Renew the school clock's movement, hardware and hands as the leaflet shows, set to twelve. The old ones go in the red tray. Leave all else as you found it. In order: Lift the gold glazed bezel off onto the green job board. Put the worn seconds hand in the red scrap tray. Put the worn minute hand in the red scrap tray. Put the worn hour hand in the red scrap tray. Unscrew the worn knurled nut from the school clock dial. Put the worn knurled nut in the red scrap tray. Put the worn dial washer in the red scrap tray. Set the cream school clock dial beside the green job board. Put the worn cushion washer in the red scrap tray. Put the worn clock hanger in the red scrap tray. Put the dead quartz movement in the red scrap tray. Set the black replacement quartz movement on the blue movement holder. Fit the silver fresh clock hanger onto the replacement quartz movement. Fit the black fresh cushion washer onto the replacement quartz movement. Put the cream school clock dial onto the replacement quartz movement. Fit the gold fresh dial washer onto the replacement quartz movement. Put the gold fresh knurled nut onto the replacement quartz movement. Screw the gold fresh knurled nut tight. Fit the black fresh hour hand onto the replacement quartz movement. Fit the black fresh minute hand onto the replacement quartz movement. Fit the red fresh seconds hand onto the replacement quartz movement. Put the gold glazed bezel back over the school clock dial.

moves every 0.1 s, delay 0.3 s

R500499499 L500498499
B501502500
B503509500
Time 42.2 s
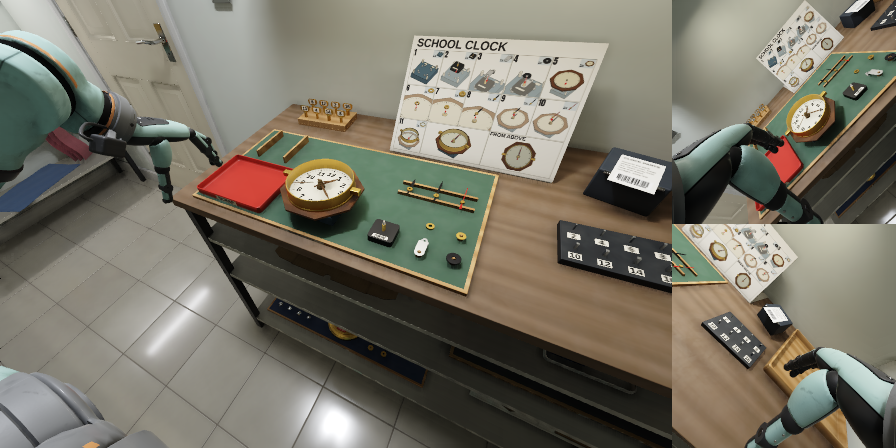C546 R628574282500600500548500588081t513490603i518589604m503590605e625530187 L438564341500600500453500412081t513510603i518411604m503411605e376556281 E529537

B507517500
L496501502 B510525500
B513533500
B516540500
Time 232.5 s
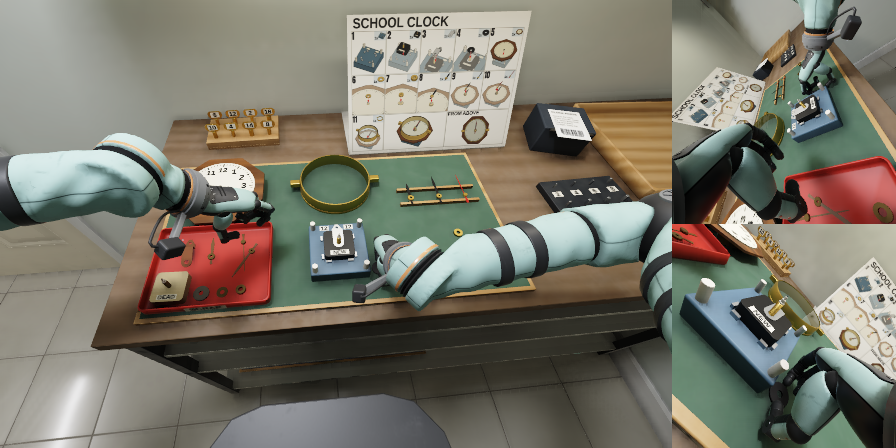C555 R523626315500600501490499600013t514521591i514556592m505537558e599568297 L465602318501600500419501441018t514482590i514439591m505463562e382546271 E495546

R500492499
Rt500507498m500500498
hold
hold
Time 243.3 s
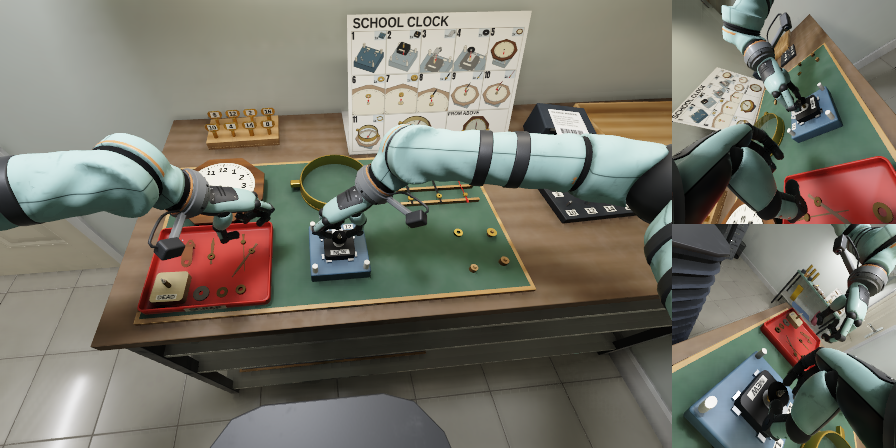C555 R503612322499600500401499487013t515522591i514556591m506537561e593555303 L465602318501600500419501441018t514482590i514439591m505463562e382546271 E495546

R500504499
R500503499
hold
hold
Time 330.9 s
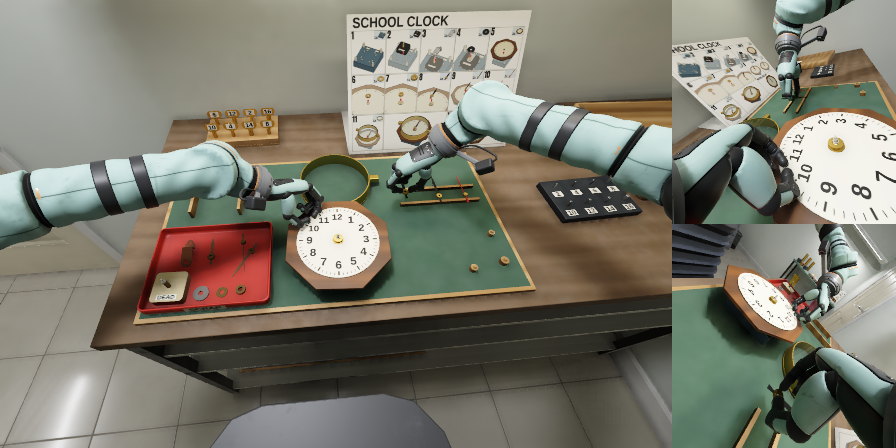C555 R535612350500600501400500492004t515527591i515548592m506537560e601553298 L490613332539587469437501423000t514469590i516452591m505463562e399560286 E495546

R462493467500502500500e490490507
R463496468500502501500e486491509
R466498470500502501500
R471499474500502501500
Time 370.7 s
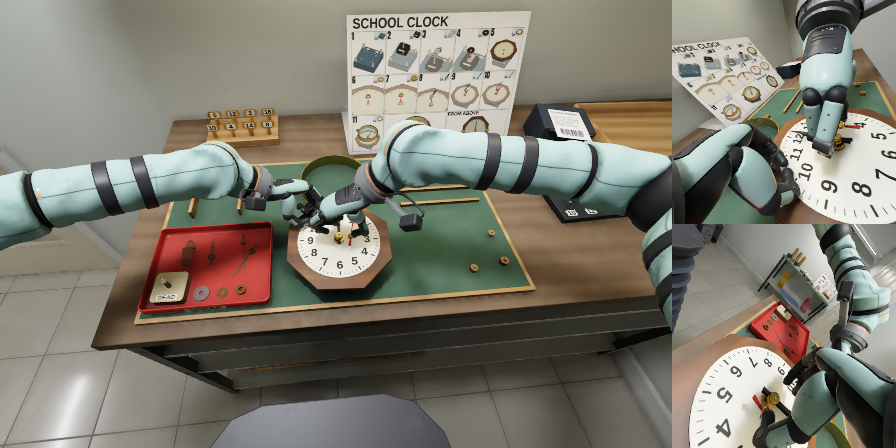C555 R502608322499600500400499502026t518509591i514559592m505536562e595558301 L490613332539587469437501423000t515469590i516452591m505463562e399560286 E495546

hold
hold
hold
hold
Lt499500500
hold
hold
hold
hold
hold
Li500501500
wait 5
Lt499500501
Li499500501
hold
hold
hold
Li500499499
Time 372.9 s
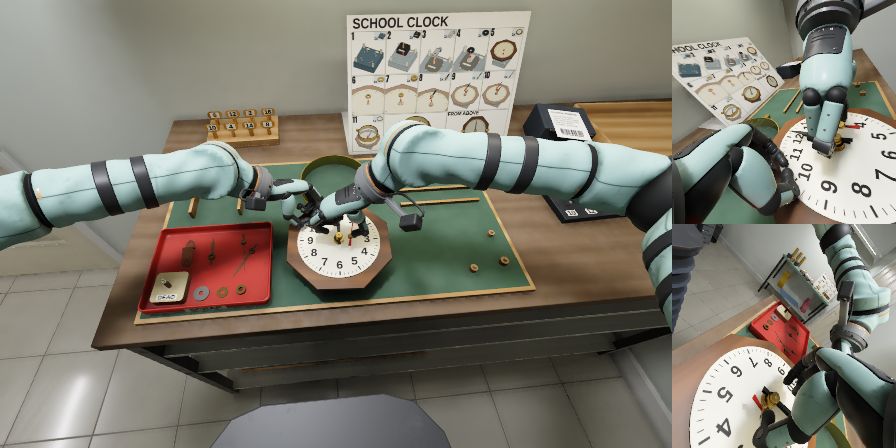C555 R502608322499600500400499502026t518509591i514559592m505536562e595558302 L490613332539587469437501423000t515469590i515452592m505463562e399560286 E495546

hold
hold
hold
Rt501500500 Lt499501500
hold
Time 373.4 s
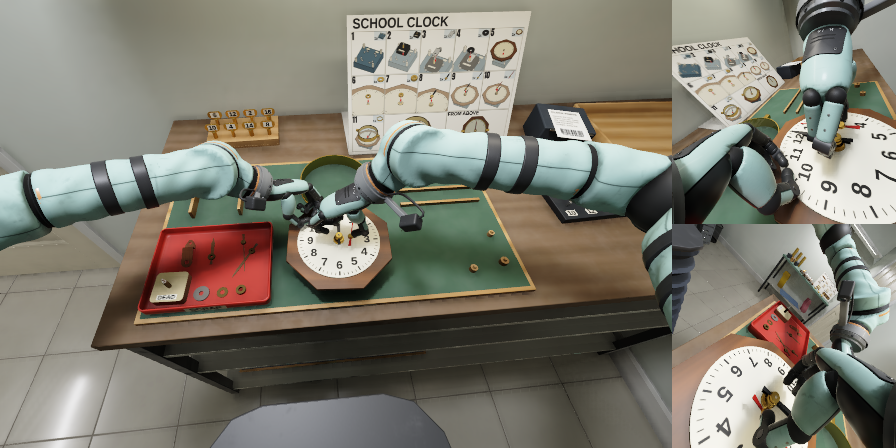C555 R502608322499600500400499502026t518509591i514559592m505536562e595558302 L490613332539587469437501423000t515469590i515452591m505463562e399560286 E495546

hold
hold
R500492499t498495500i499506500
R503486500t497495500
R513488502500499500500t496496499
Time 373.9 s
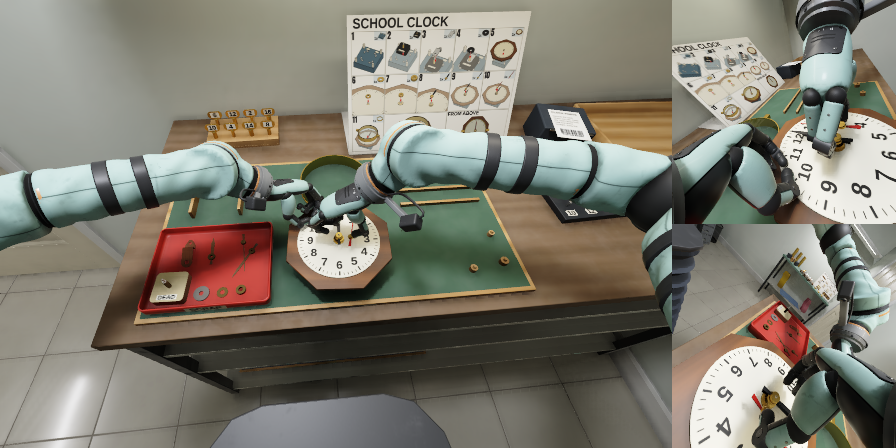C555 R502608322499600500400499502026t519509591i514559592m505536562e595558302 L490613332539587469437501423000t514469590i515452591m505463562e399560286 E495546

R525494504500497500500t497498499i500502499
R534497505500495500500
R538499506500494500500t499499499
R540500507500495500500 Lt500501501
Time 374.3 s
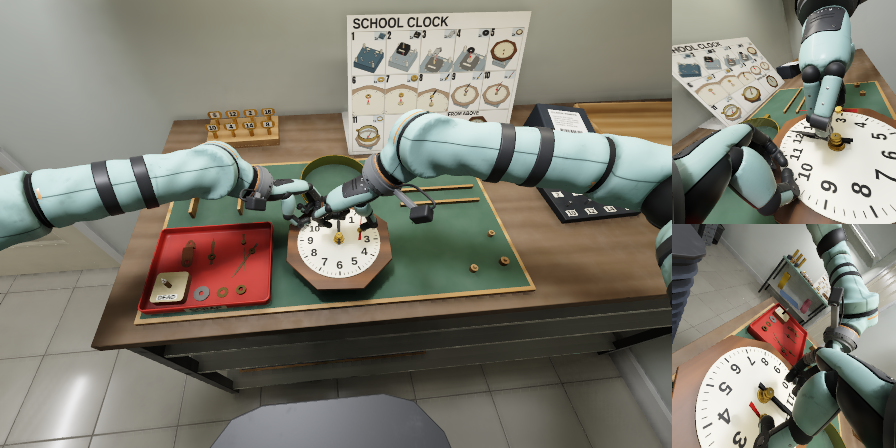C555 R506604323499600500400499500033t515505591i513564592m505536562e597556301 L490613332539587469437501423000t514469590i515452591m505463562e400560286 E495546

R540501507500495499500
R540501507500494499500
R539501507499494500500
R537504506499495500500t501499499
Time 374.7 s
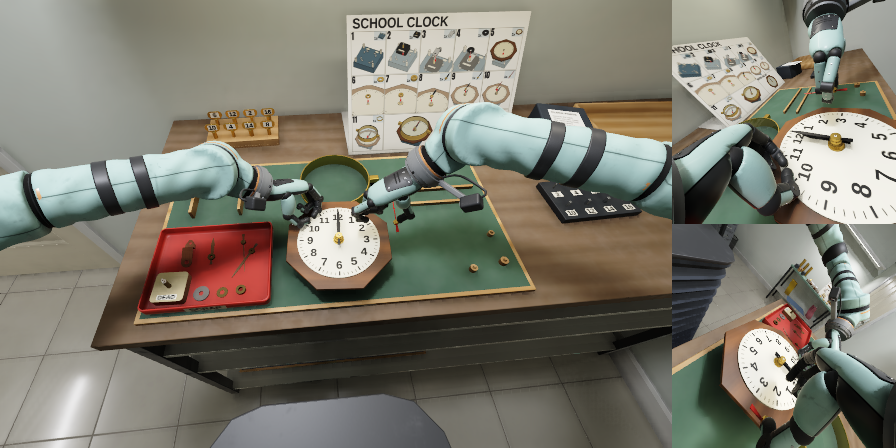C555 R523605326499600500400499492034t514504591i513565591m505536562e607555294 L490613332539587469437501423000t514469590i515452591m505463562e399560286 E495546

R533509506500495499500
R524514504
R516517502500499499500
R510520501
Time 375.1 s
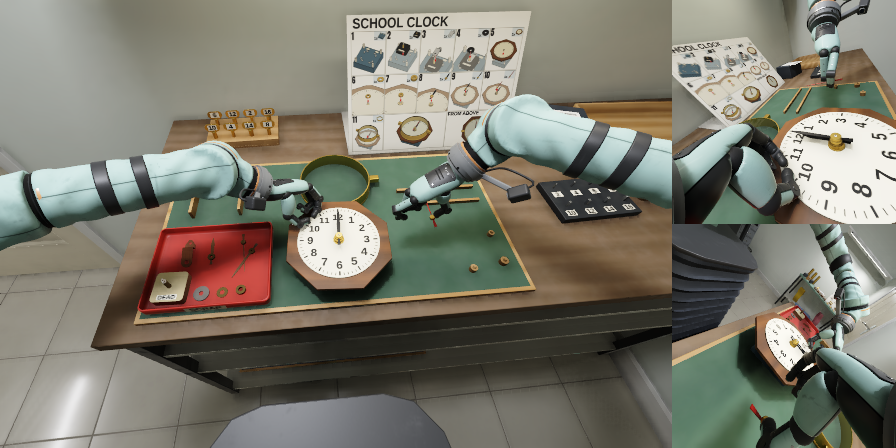C555 R540607330498600500401498484034t514504591i513565591m505536562e614555287 L490613332539587469437501423000t515469590i515452591m505463562e399560286 E495546

R506521500
R504520499
R502516499t501500499
R501508499
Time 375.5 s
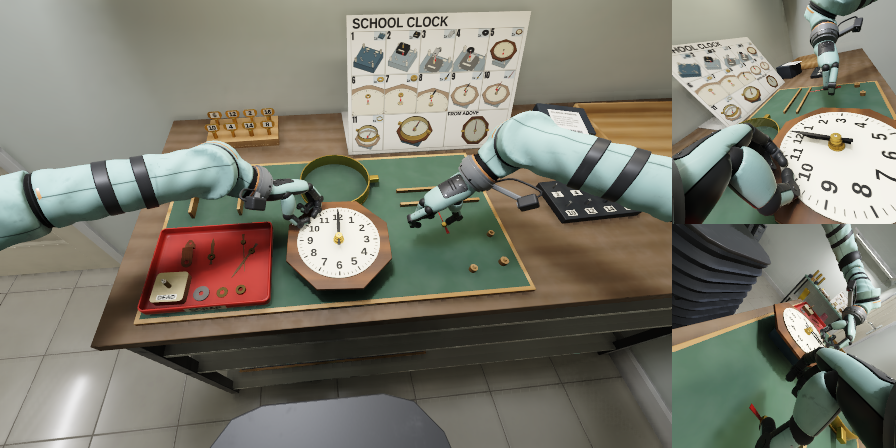C555 R547615331499600500402499482034t514504591i513565591m505536562e616558284 L490613332539587469437501423000t515469590i515452591m505463562e399560286 E495546

R500501499
hold
hold
hold
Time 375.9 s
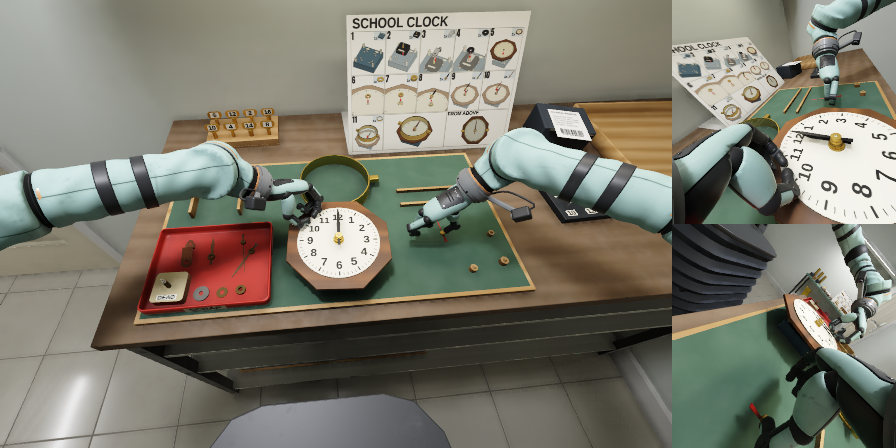C555 R548621331499600500402499482034t515504591i513565591m505536562e616562283 L490613332539587469437501423000t515469590i515452591m505463562e399560286 E495546

hold
R499498499 Lt499500500
hold
Lt499500500
Lt500500501
Rt500499499 Lt500500501
Rt499495501i499505501
Rt500488506i500509506 Lt500501500
Rt499489506
Rt499493505i500506505
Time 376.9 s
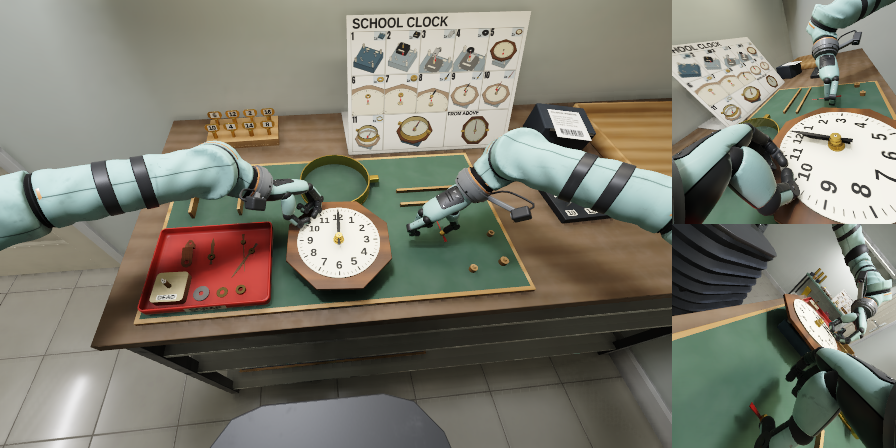C555 R548621331499600500402499482034t515504591i513565591m505536562e616562284 L490613332539587469437501423000t514469590i515452591m505463562e399560286 E495546

Rt498497501
Rt498498501
Rt497499500
hold
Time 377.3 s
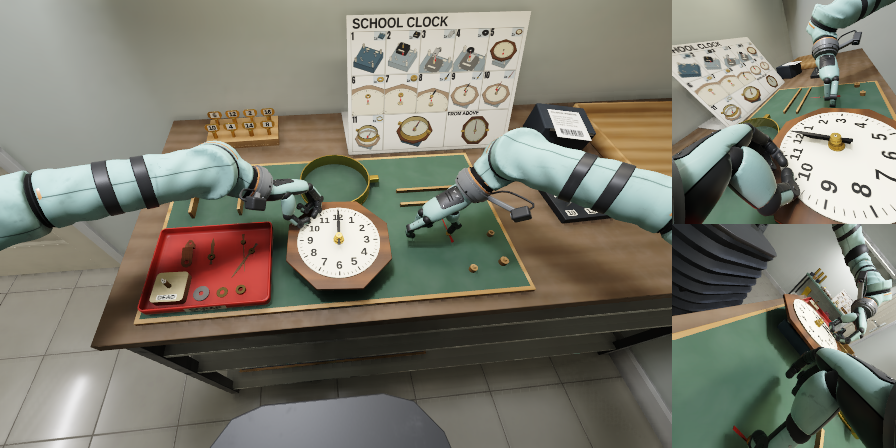C555 R548621331499600500402499482050t514493597i513574597m505536562e616562284 L490613332539587469437501423000t515469590i515452591m505463562e399560286 E495546

hold
hold
R499502499
R499505499t501500500
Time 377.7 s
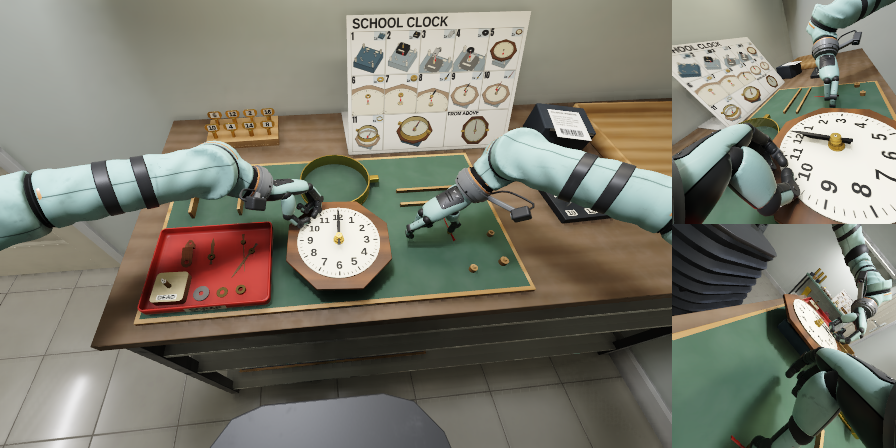C555 R548621331499600500402499482052t511491598i513575598m505536562e616562284 L490613332539587469437501423000t515469590i515452591m505463562e399560286 E495546

R500505499
R501504499 Lt500500501
R501503499
R501503499t501500501
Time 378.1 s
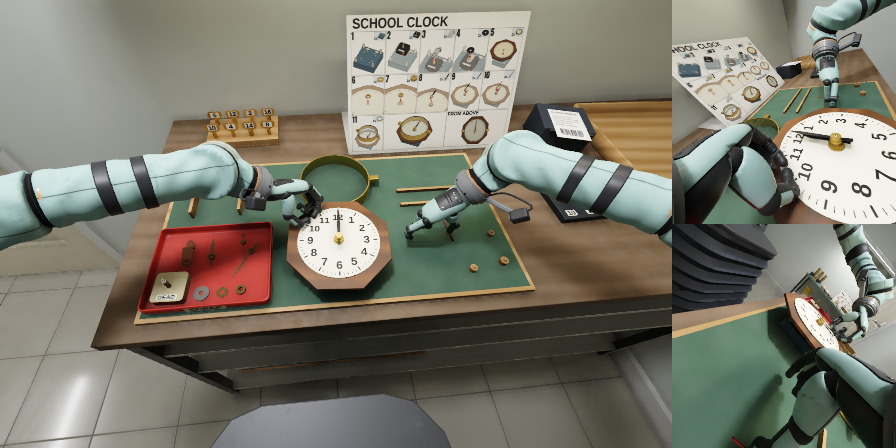C555 R547623331499600500402499482052t511491598i513575598m505536562e615563284 L490613332539587469437501423000t515469590i515452591m505463562e399560286 E495546

R501503499 Lt500501501
hold
hold
R499501499
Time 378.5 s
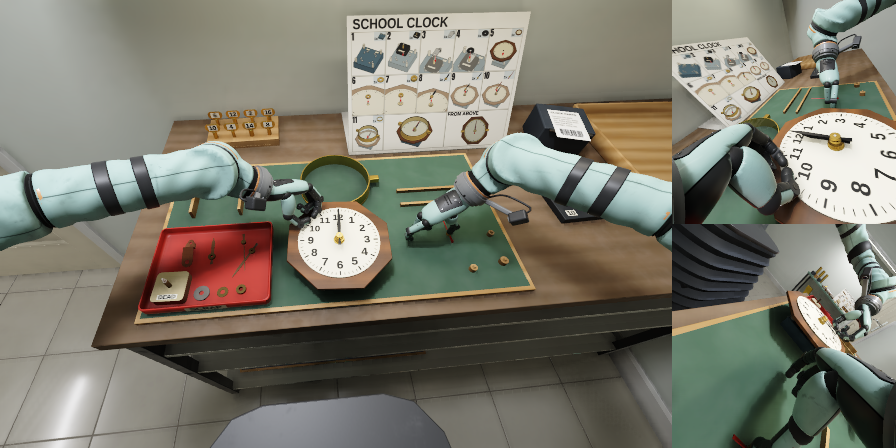C555 R548624331500600500402500482053t511491598i513575598m505536562e616563284 L490613333539587469437501423000t515468590i515452591m505463562e399560287 E495546

Rt501507501
Rt501509500
R499498499t501511500 Lt499501501
R499495499
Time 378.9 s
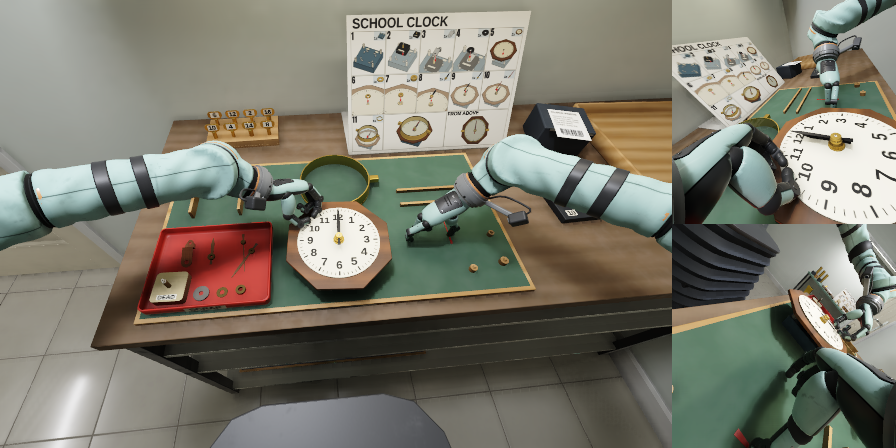C555 R548624331500600500402500482054t512490598i513575598m505536562e615564284 L490613332539587469437501423000t515469590i515452591m505463562e399560286 E495546

R499493499e500495502
R500491499t500503500
R501492500t500507494i500495493
R504495500t500512492i500489493
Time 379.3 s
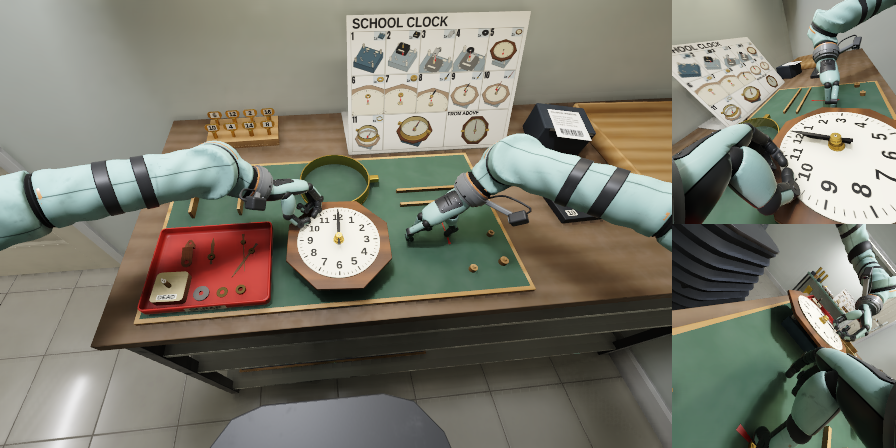C555 R548624331500600500402500482044t513499598i513575598m505536562e615563284 L490613332539587469437501423000t515469590i515452591m505463562e399560286 E495546

R506498500500501500500t501512493i501489494
R506499501t501510496i501490498
R506499501500501500500t501511499i501490500
R506499501t501510500i501495500 Lt499501500
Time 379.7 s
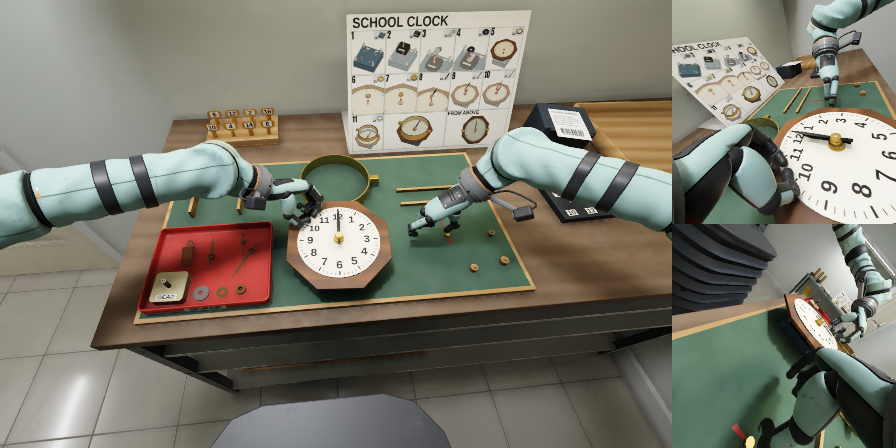C555 R549621331499600500402499482033t513507594i513570593m505536562e616561283 L490613332539587469437501423000t515469590i515452591m505463562e399560286 E495546

R507499500t501507500i501495500
R507498500500501500500t500499499i501496498
R506498501t499494500i500498500
R506499501500501500500t500499500
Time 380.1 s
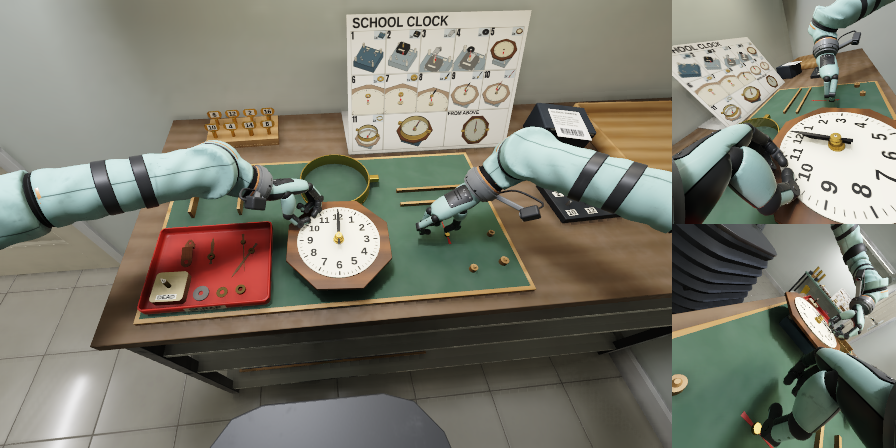C555 R552621332499600500401499483014t514520591i514558592m505536562e617561282 L490613332539587469437501423000t515469590i515452591m505463562e399560286 E495546

R506499500t500502500
R506498500500501500500t501504500
R506498501t500504498i501495498
R506499501500501500500t501511496i502488495m500500498
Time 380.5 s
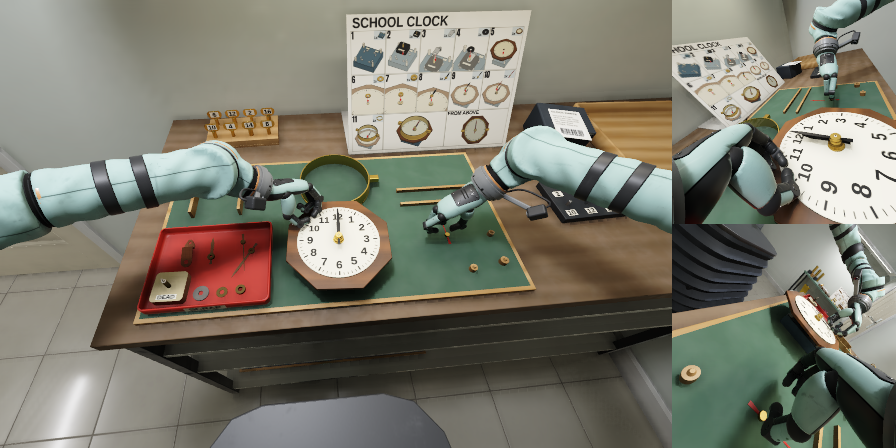C555 R555621333499600500401499485014t514519591i515555591m505536562e618560281 L490613332539587469437501423000t514469590i515452591m505463562e399560286 E495546

R506499501t500501500i500499500m500500501
R506498500i499505502m500500501 Lt500501501
R505498500500501500500
hold
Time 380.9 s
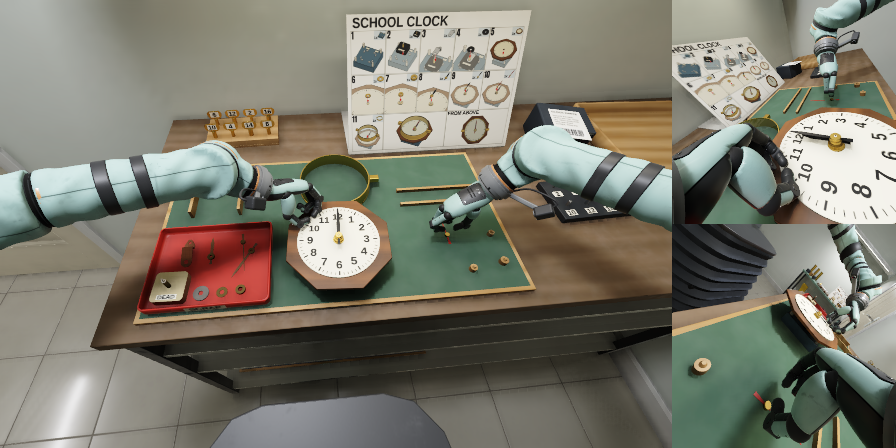C555 R558621333499600499401499486006t514525589i515551590m505536562e619560280 L490613332539587469437501423000t514469590i515452591m505463562e399560286 E495546

hold
hold
R497505499501502500500
R495511500501504500500
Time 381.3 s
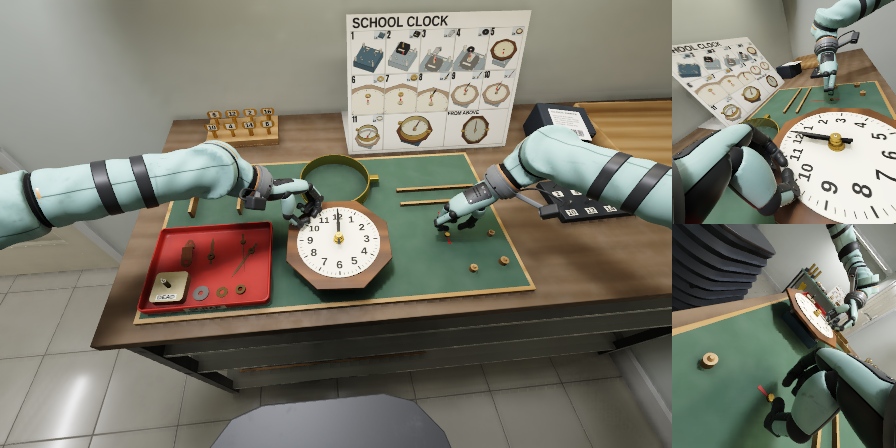C555 R560621334499600499401499487009t514524590i514555591m505536562e619560280 L490613332539587469437501423000t515469590i515452591m505463562e399560286 E495546

R496512500 Lt499500500
R498510499
R499506499500500499500
hold
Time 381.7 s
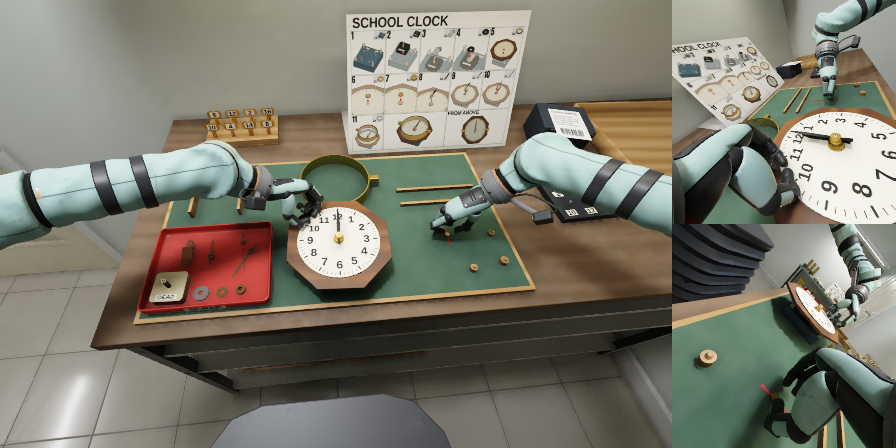C555 R559624334499600500401499490009t514524590i514556591m505536562e619561279 L490613332539587469437501423000t515469590i515452591m505463562e399560286 E495546

hold
Rt500502500i500498500
Rt500505500i500496500
hold
Ri500496500
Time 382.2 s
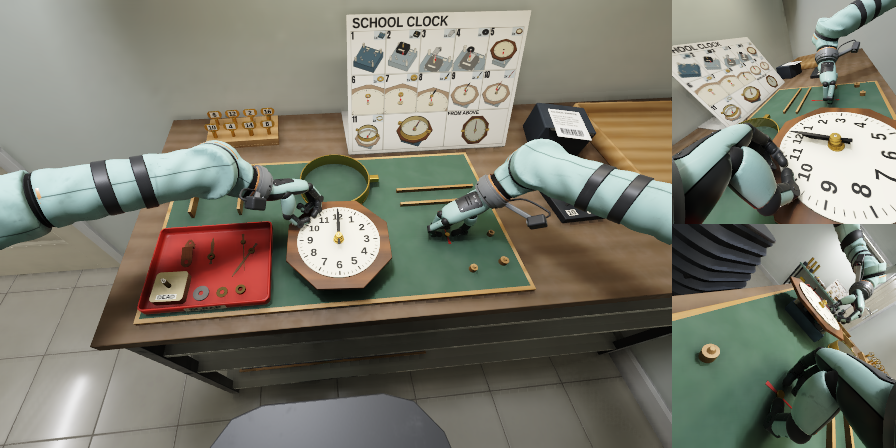C555 R559627334499600500400499490009t514524590i515555591m505536562e618563280 L490613332539587469437501423000t514469590i515452591m505463562e399560286 E495546

Ri500496500
Lt500500501
Rt500501500
Rt500500499i500498499
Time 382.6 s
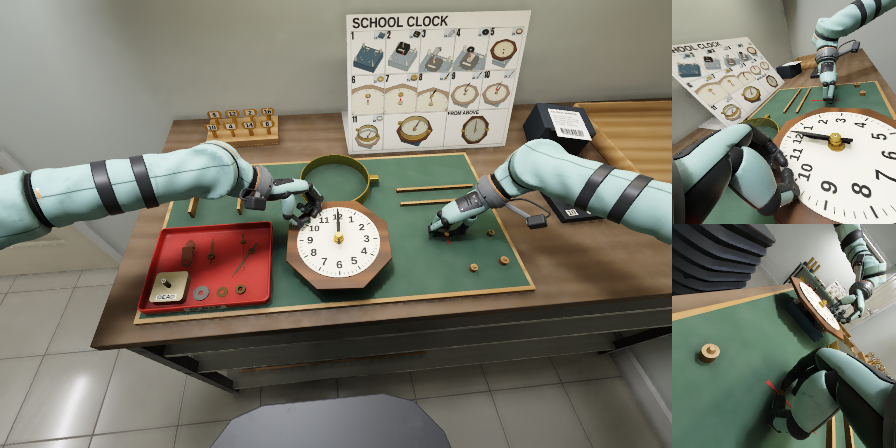C555 R559627334499600500400499490003t514528590i515552591m505536562e618563280 L490613332539587469437501423000t514469590i515452591m505463562e399560286 E495546

Rt501508496i502491496m500500498
Rt501506497i501493497m500500497
hold
Rt501507497i501493497m500500497
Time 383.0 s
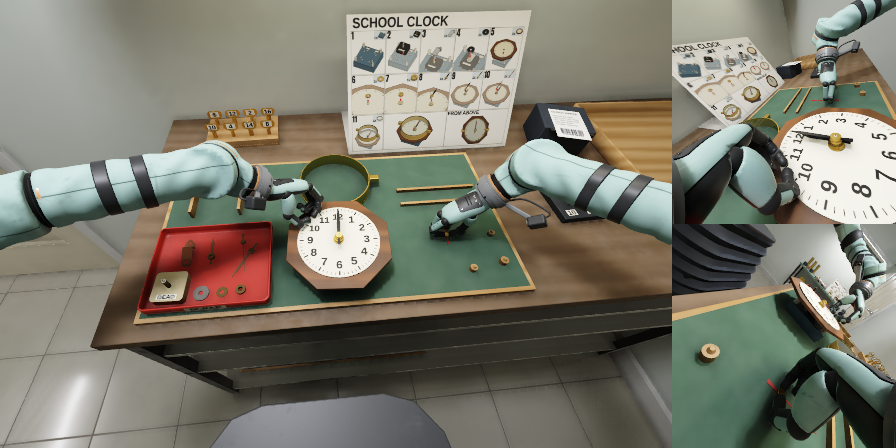C555 R559627334499600500400499490001t514529590i515549591m505536562e619563280 L490613332539587469437501423000t515469590i515452591m505463562e399560286 E495546

R500498499i501492496m500500497
R500495499t501508496
R499490499i502492496m500500497 Lt499501500
R495485498t500506497i501494497
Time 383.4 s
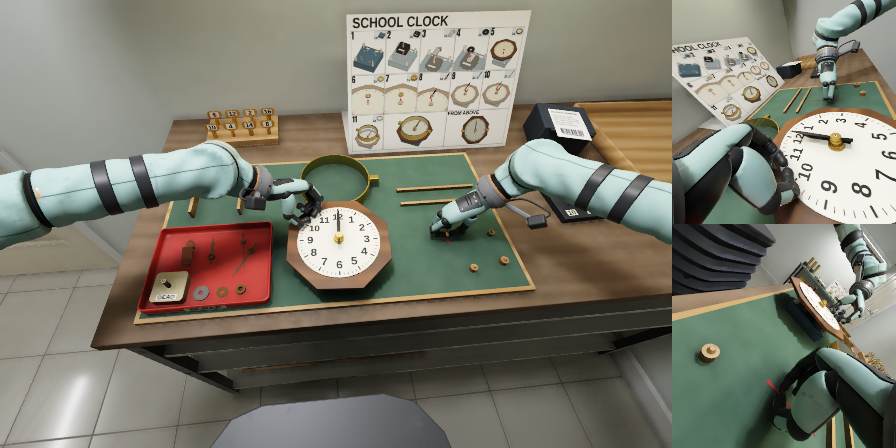C555 R559627334499600500400499490000t515530590i515548591m505536559e618563280 L490613332539587469437501423000t515468590i515452591m505463562e399560286 E495546

R489480497t500505498i501495498m500500497
R480471495t500503499i500496498
R472465493500501500500t500502499i500497498m500501499
R462468491500503501500i500498499m500501501e493486512
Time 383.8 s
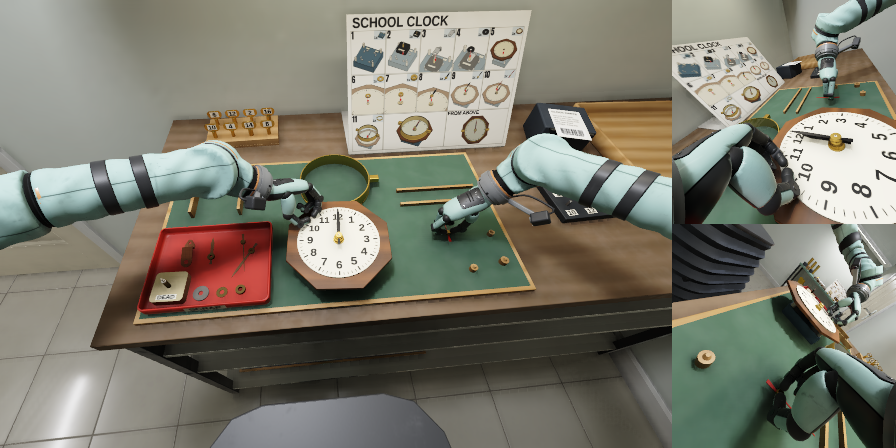C555 R558624334500600500400500491000t515530590i516548592m505536556e619561280 L490613332539587469437501423000t515469590i515452591m505463562e399560286 E495546

R454476490500505501500t500501500m500500502
R450483489500505500500i500499500m500500503
R448487489500505500500m500500503
R448492488500504501500m500500503
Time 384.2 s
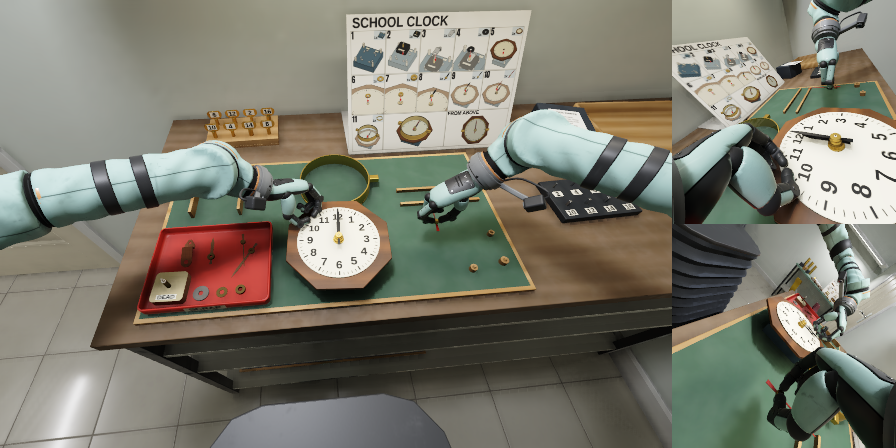C555 R546611331499600500400499493000t514530590i515547592m505537554e618555283 L490613332539587469437501423000t514469590i515452591m505463562e399560286 E495546

R448496488500504501500m500500503
R449499488500504501500 Lt500501501
R454500489500503500500m500500502
R467502492
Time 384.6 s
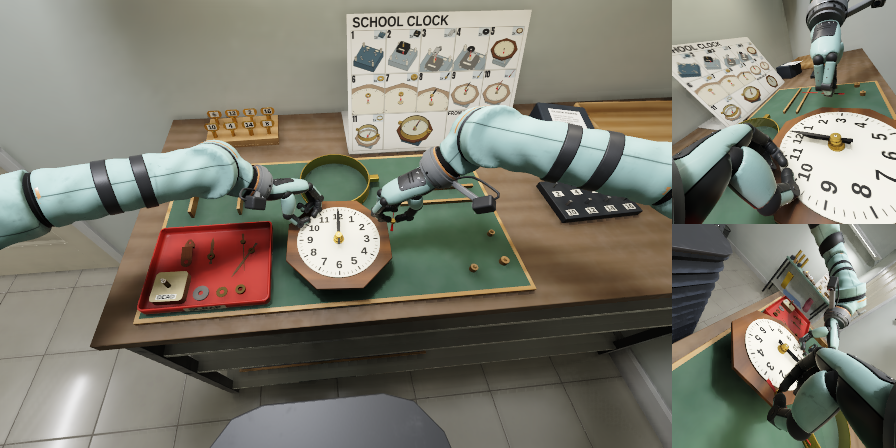C555 R524606327500600500400500500000t514530590i515547592m505537558e609554292 L490613332539587469437501423000t515469590i515452591m505463562e399560286 E495546

R480504494500501501500
R491502497m500500501
hold
R500499499501500500500
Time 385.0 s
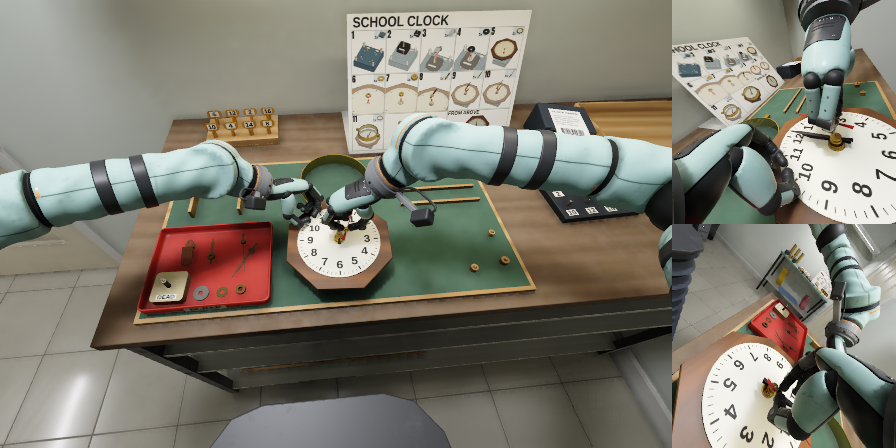C555 R505606322500600500400500504000t514530590i515547592m505537560e597556300 L490613332539587469437501423000t515469590i515452591m505463562e399560286 E495546

hold
hold
R501498499500485500500 Lt499501501
R502497499500472500500
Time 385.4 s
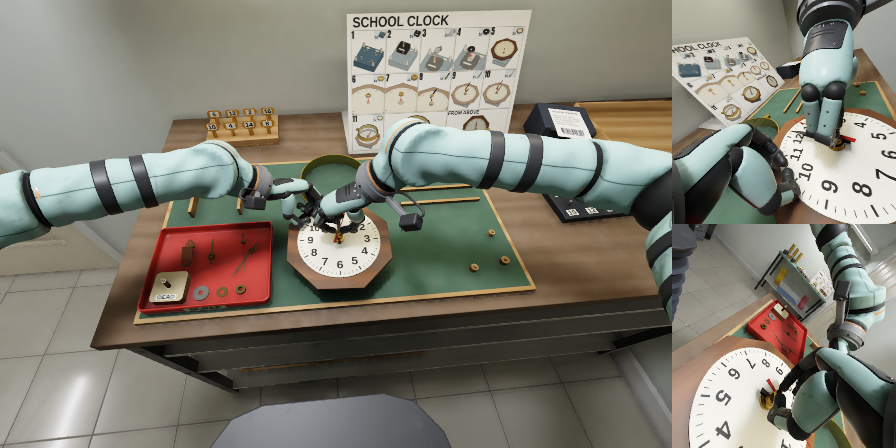C555 R502607322499600500400499505000t514530590i515547592m505536561e595557301 L490613332539587469437501423000t515469590i515452591m505463562e399560286 E495546

R501497499500479501500 Lt499500500
hold
hold
hold
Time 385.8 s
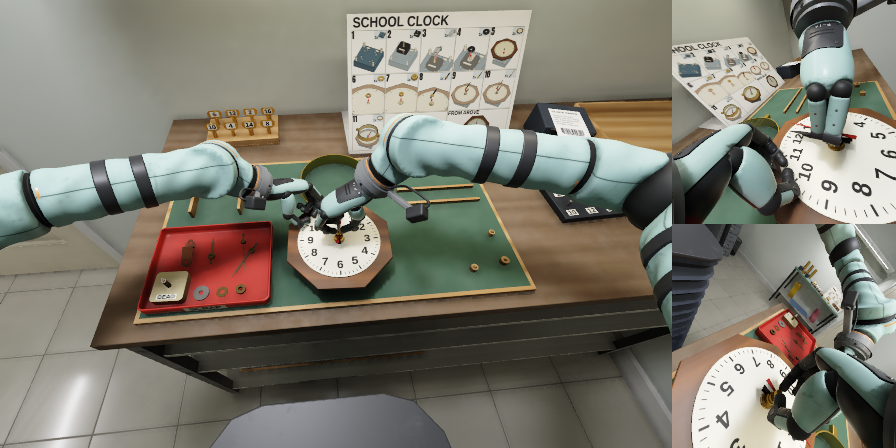C555 R503607322499600500401499484000t514530590i515547592m505536561e593558302 L490613332539587469437501423000t515469590i515452591m505463562e399560286 E495546

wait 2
R501499500
Lt499501501
R501499499500500499500
hold
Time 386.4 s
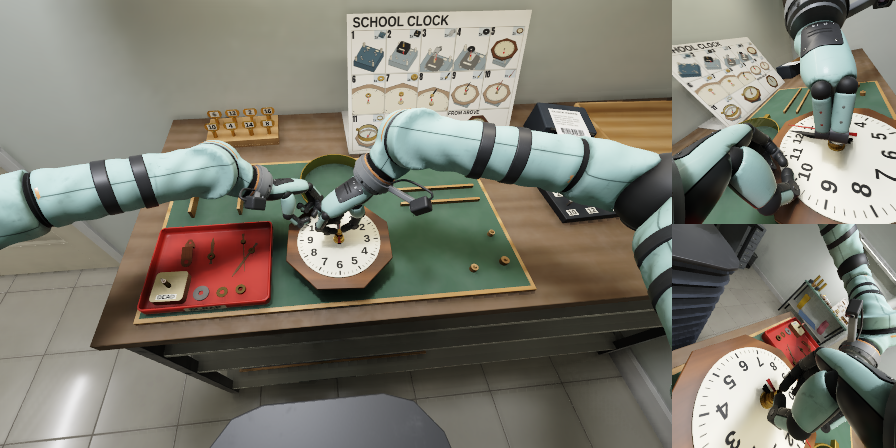C555 R503607322499600500403499478000t514530590i515547592m505536561e593559302 L490613332539587469437501423000t515469590i515452591m505463562e399560286 E495546

hold
R499498499
R498498499
hold
hold
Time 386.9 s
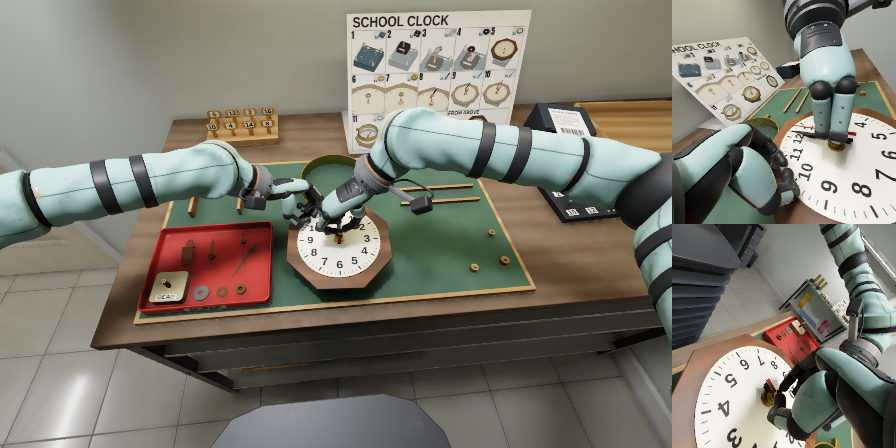C555 R503607322499600500403499478000t514530590i515547592m505536561e593559302 L490613332539587469437501423000t515469590i515452591m505463562e399560286 E495546

hold
R500499499
R500500499 Lt499501500
R500500499
R500500499
R500500499
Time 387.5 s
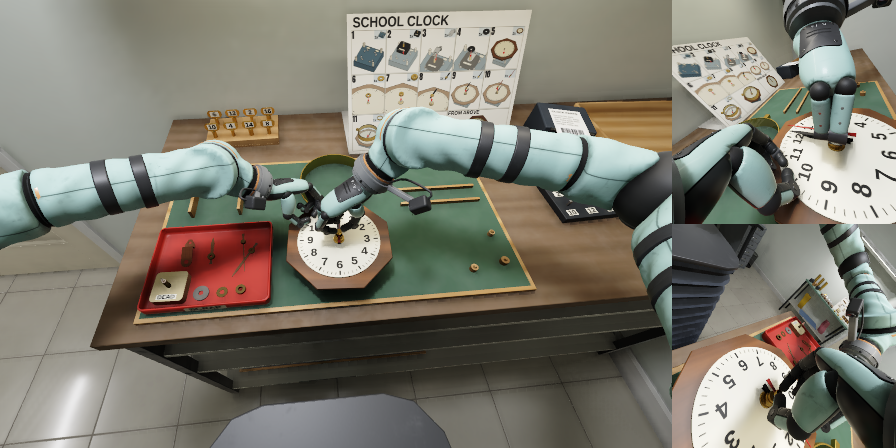C555 R502607322500600500403500478000t514530590i515547592m505536561e592559303 L490613332539587469437501423000t515469590i515452591m505463562e399560286 E495546

R500501499
hold
hold
hold
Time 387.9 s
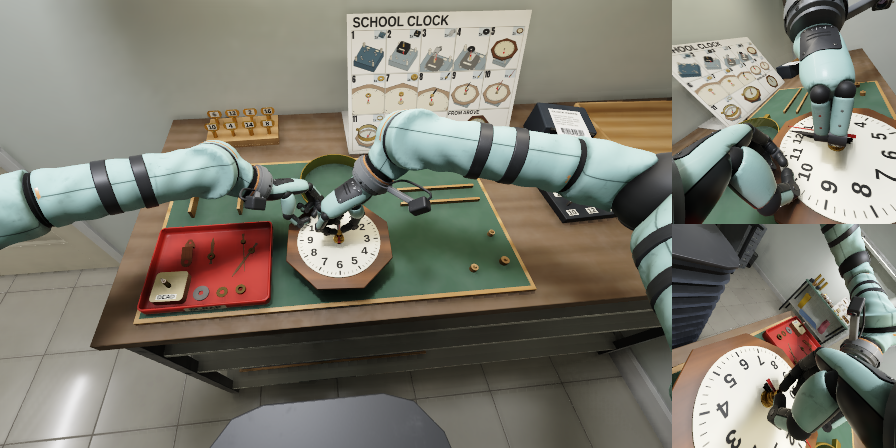C555 R502607322500600500403499478000t514530590i515547592m505536561e592559303 L490613332539587469437501423000t515469590i515452591m505463562e399560286 E495546

hold
Ri500499500
Rt500499500i500501500
Rt500498500i500502500 Lt499500501
Rt500497500i500503500
R500499499i499504500
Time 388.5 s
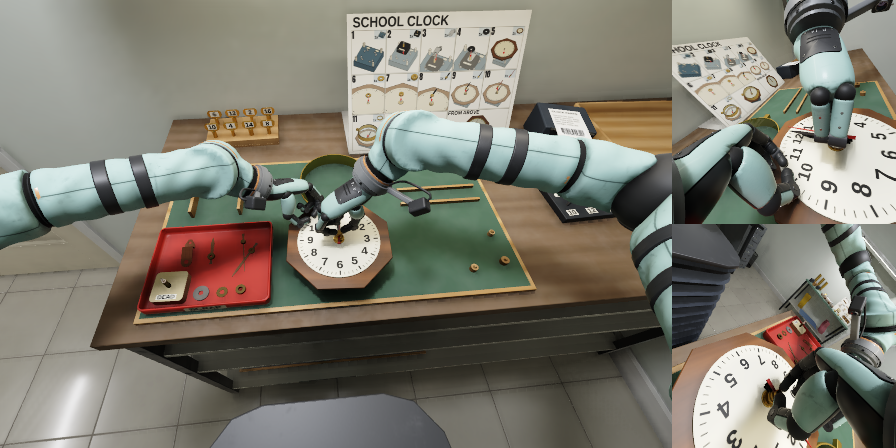C555 R502608322500600500403499478000t514530590i515547592m505536561e592559303 L490613332539587469437501423000t515469590i515452591m505463562e399560286 E495546

Rm500500501
hold
hold
Rm500500501
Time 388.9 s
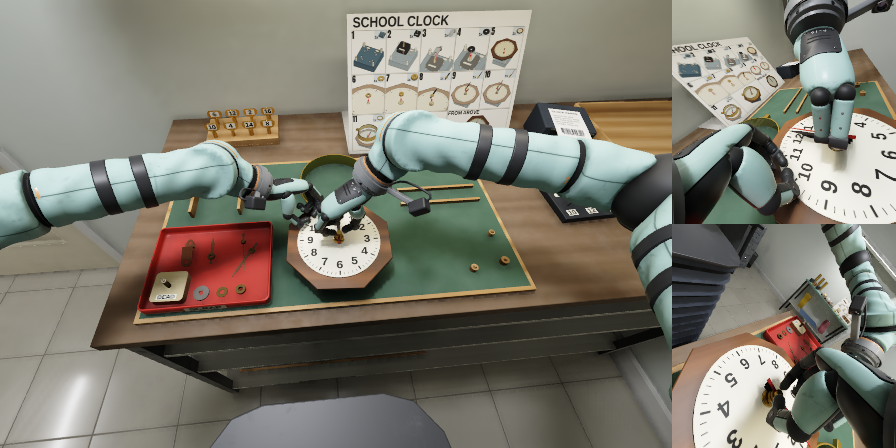C555 R502608322500600500403500478003t514527590i515550592m505537561e592559303 L490613332539587469437501423000t515469590i515452591m505463562e399560286 E495546

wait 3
R500496499
R500494498t500503500i500497500
Rt500505500i501494500 Lt499501500
R500497499
Rt500503500i501494499
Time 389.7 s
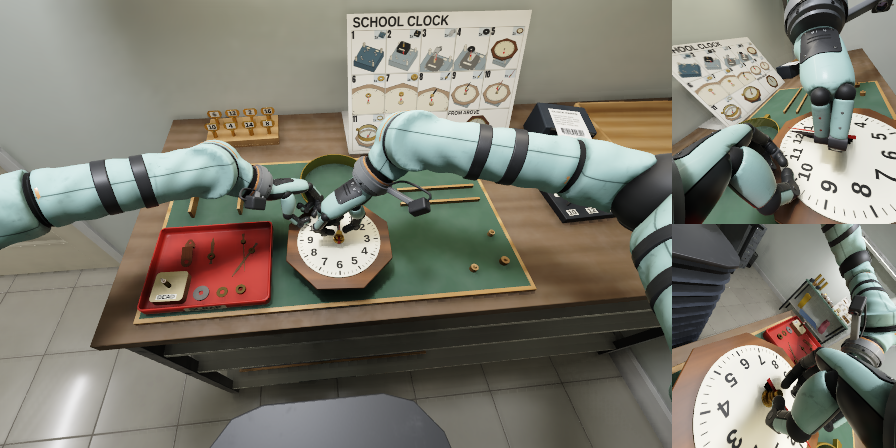C555 R502608322500600500403499478005t514527590i515552592m505536562e592559303 L490613332539587469437501423000t515469590i515452591m505463562e399560286 E495546

Rt500503500i500495499
R500499499i500496499
Rt500503500
R500500499t500504500
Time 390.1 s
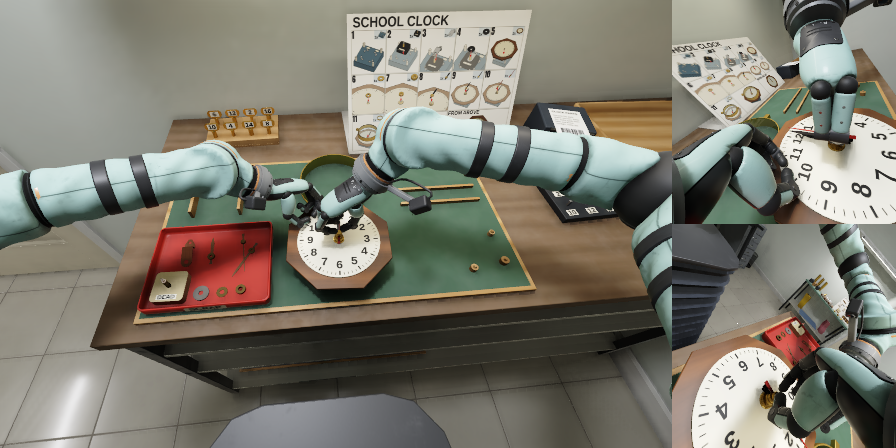C555 R502607322499600500403499478000t514531590i516547592m505536562e592559303 L490613332539587469437501423000t514469590i515452591m505463562e399560286 E495546

R500502499t500501499i500498499
R500502499t501503498i501496498m500500497 Lt500501501
R500502499t501502498i501497498
Rt502509495i502491495
